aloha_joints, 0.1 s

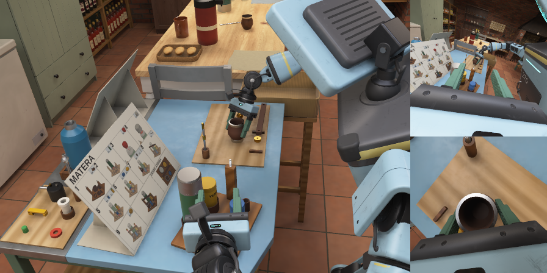R joints 114 72 -112 89 -64 48 -55, 520 -427 54, 27 41 -87, 83 -55 0, 71. L joints 42 52 17 117 -49 75 -36, 407 281 384, 20 -98 -7, -98 -21 5, 57. Torso joints 430. Base. Camera 254 812 909, 25 -78 -57, -96 -25 -8
[0.741, 0.901, 0.299, 2.036, -0.856, 1.303, -0.634, 0.52, 1.989, 1.265, -1.960, 1.545, -1.113, 0.831, -0.953, 0.65, 0.430, 0.000, 0.000, 0.000]

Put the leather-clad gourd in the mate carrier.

[0.740, 0.901, 0.300, 2.037, -0.855, 1.304, -0.633, 0.52, 2.000, 1.272, -1.955, 1.554, -1.120, 0.845, -0.942, 0.54, 0.430, 0.000, 0.000, 0.000]
